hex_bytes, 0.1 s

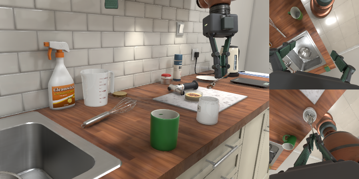R 282 126 732, 5 97 -25, 98 0 18, 7. L -45 -40 404, 0 100 0, 2 0 -100, 138. Camera 317, 1 25 97, 100 -2 0

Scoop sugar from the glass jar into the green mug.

800800800800800800FFF800800800800800800000
